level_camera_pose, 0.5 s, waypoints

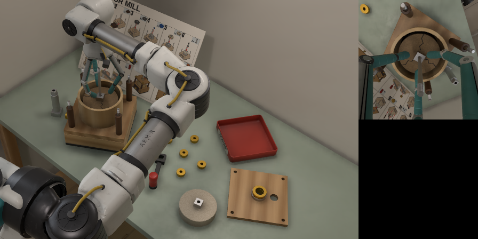R -163 1093 1109, 0 100 0, -99 0 14, 41, tips 0 -27 200, 23 13 200, -23 13 199. Camera 1272, 5 74 67, 100 -7 0
R459773527500600500401500514041t500500500i500500500m500500500

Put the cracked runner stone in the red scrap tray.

R459781527500600500401500514041
